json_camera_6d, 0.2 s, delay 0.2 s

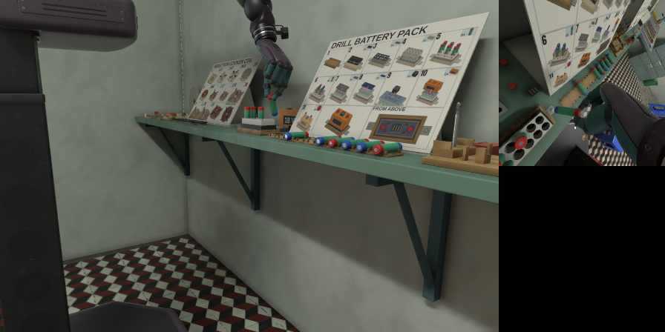R 59 -194 933, -25 93 28, 68 37 -63, 5, tips 16 33 124, 15 61 125, 7 45 62, -10 43 56, -22 42 51. Base. Camera 907, 0 -98 -19
{"arm": {"position": [0.059, -0.194, 0.933], "rotation": [0.688, -0.028, 0.725, 0.680, 0.373, -0.631], "gripper": 0.005, "thumb": [0.016, 0.033, 0.124], "index": [0.015, 0.061, 0.125], "middle": [0.007, 0.045, 0.062], "ring": [-0.010, 0.043, 0.056], "little": [-0.022, 0.042, 0.051]}, "base": [0.000, 0.000, 0.000]}

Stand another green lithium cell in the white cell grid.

{"arm": {"position": [0.027, -0.242, 1.005], "rotation": [0.560, 0.409, 0.720, 0.728, 0.172, -0.664], "gripper": 0.000, "thumb": [0.017, 0.048, 0.119], "index": [0.018, 0.046, 0.120], "middle": [0.007, 0.045, 0.062], "ring": [-0.011, 0.042, 0.056], "little": [-0.022, 0.042, 0.051]}, "base": [0.000, 0.000, 0.000]}
